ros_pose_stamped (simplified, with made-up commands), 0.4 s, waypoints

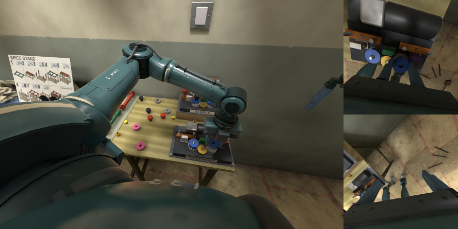R 546 -194 263, 0 0 -100, 0 -100 0, 110. L 397 57 81, 0 0 -100, 44 -90 0, 40. Base. Camera 96 48 479, 59 42 -69, 58 -81 0
right_pose: {position: {x: 0.5465, y: -0.1943, z: 0.2630}, orientation: {x: 1.000, y: 0.000, z: 0.001, w: 0.000}}
right_gripper: {position: 0.1100}
left_pose: {position: {x: 0.3973, y: 0.0566, z: 0.0810}, orientation: {x: -0.974, y: -0.225, z: 0.002, w: 0.001}}
left_gripper: {position: 0.0399}
base: {forward: 0.0000, left: 0.0000, turn_left: 0.000}

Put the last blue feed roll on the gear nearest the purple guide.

right_pose: {position: {x: 0.5464, y: -0.1944, z: 0.2629}, orientation: {x: 1.000, y: 0.000, z: 0.001, w: 0.000}}
left_pose: {position: {x: 0.3973, y: 0.0566, z: 0.0628}, orientation: {x: -0.974, y: -0.225, z: -0.002, w: 0.003}}
left_gripper: {position: 0.0363}
